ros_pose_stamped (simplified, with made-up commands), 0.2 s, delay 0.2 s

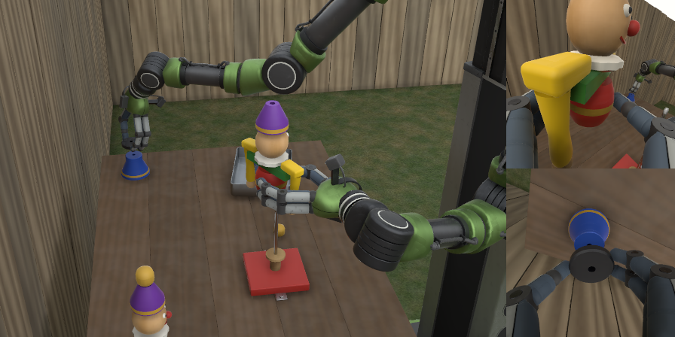R 588 -641 104, 22 6 -97, -25 97 0, 45, tips 0 -31 145, 12 31 146, -12 31 146. L 504 75 372, 60 -80 0, -80 -60 0, 47, tips 0 33 145, 12 -32 146, -12 -32 146. Base. Camera 936 952 991, -35 -78 -52, -91 41 0
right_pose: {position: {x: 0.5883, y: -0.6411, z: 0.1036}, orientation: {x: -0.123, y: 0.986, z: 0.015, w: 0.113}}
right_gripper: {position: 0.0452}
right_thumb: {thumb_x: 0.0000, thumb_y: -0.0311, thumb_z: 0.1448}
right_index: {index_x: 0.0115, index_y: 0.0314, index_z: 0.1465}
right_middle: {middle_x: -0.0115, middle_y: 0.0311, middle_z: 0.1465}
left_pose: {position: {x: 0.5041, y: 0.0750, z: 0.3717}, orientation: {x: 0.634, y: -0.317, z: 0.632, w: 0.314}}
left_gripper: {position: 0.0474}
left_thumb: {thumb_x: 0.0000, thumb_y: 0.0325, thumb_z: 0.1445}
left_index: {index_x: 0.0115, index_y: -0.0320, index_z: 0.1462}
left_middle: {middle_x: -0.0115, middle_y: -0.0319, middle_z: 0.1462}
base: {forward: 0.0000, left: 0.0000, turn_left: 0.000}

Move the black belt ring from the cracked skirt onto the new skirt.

right_pose: {position: {x: 0.5876, y: -0.6416, z: 0.0973}, orientation: {x: -0.123, y: 0.986, z: 0.015, w: 0.113}}
right_gripper: {position: 0.0305}
right_thumb: {thumb_x: 0.0000, thumb_y: -0.0171, thumb_z: 0.1418}
right_index: {index_x: 0.0115, index_y: 0.0188, index_z: 0.1436}
right_middle: {middle_x: -0.0115, middle_y: 0.0185, middle_z: 0.1437}
left_pose: {position: {x: 0.5045, y: 0.0754, z: 0.3719}, orientation: {x: 0.634, y: -0.317, z: 0.632, w: 0.314}}
left_gripper: {position: 0.0325}
left_thumb: {thumb_x: 0.0000, thumb_y: 0.0129, thumb_z: 0.1395}
left_index: {index_x: 0.0115, index_y: -0.0152, index_z: 0.1422}
left_middle: {middle_x: -0.0115, middle_y: -0.0159, middle_z: 0.1423}
base: {forward: 0.0001, left: 0.0000, turn_left: 0.000}
